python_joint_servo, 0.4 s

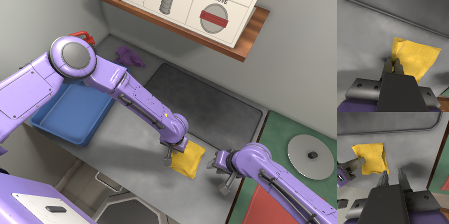R joints 93 48 56 106 -69 -57 56, 443 -165 87, -5 25 -97, 18 -95 -26, 30. L joints 89 6 48 86 -74 -50 100, 439 -3 16, 1 -9 -100, 14 -99 9, 10. Torso joints 833. Base. Camera 219 -79 798, 40 22 -89, 55 -84 4
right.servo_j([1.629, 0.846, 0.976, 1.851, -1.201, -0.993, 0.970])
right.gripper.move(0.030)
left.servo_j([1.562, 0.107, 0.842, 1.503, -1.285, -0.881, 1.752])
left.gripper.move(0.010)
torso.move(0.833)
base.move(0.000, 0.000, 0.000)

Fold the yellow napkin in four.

right.servo_j([1.629, 0.846, 0.976, 1.851, -1.200, -0.993, 0.970])
left.servo_j([1.664, 0.079, 0.864, 1.550, -1.174, -0.973, 1.803])
left.gripper.move(0.007)
